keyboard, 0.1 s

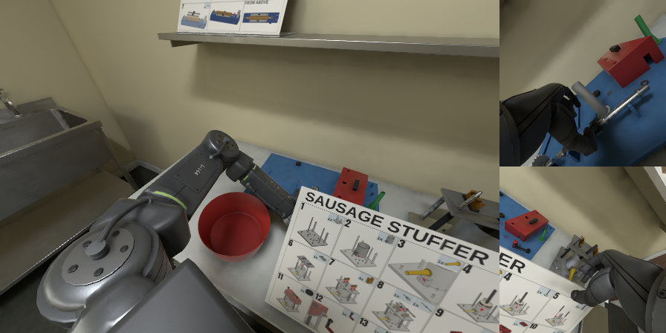R 491 264 73, 0 100 -1, 65 1 76, 21, tips 12 22 105, 20 56 105, 5 56 105, -8 34 55, -18 33 50. L 221 558 427, 18 91 36, -42 41 -81, 25, tips 13 -13 91, 13 -65 91, 5 -36 63, -8 -34 55, -18 -33 50. Base. Head 41 40. Camera 621, 0 65 76, 100 0 0

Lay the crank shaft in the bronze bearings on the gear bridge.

L> f9
